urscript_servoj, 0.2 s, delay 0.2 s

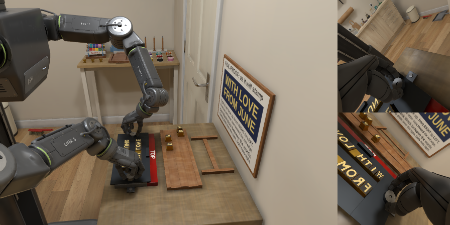R joints 48 62 -91 129 10 -64 82, 403 -192 35, 3 0 -100, 100 9 3, 22, tips 9 21 104, 20 56 105, 4 56 105, -9 36 48, -18 35 43. L joints 90 1 -134 73 -47 80 33, 406 48 37, -3 2 -100, 93 -36 -4, 23, tips 12 -22 104, 21 -57 105, 6 -59 105, -8 -36 47, -18 -35 43. Torso joints 857. Base. Camera 462 -766 555, 9 88 -47, 99 -11 0
servoj([0.8407, 1.0907, -1.5799, 2.2569, 0.1697, -1.1125, 1.4375]) # right
rq_move(185) # right
set_thumb([0.009, 0.021, 0.104]) # right
set_index([0.020, 0.056, 0.105]) # right
set_middle([0.004, 0.056, 0.105]) # right
set_ring([-0.009, 0.036, 0.048]) # right
set_little([-0.018, 0.035, 0.043]) # right
servoj([1.5710, 0.0114, -2.3332, 1.2657, -0.8277, 1.3953, 0.5755]) # left
rq_move(183) # left
set_thumb([0.012, -0.022, 0.104]) # left
set_index([0.021, -0.057, 0.105]) # left
set_middle([0.006, -0.059, 0.105]) # left
set_ring([-0.008, -0.036, 0.047]) # left
set_little([-0.018, -0.035, 0.043]) # left
set_torso([0.857])
set_base([0.000, 0.000, 0.0000])

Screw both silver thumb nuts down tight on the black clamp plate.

servoj([1.1678, 1.1933, -1.8521, 2.1209, 0.7278, -0.4783, 0.4863]) # right
rq_move(158) # right
set_thumb([0.012, 0.017, 0.104]) # right
set_index([0.020, 0.061, 0.105]) # right
set_middle([0.005, 0.061, 0.105]) # right
set_ring([-0.009, 0.035, 0.052]) # right
set_little([-0.018, 0.034, 0.046]) # right
servoj([1.5532, 0.3057, -2.2381, 1.4352, -0.6736, 1.0432, 1.1351]) # left
rq_move(156) # left
set_thumb([0.012, -0.017, 0.104]) # left
set_index([0.020, -0.062, 0.105]) # left
set_middle([0.006, -0.061, 0.106]) # left
set_ring([-0.008, -0.035, 0.052]) # left
set_little([-0.018, -0.033, 0.047]) # left
set_torso([0.856])
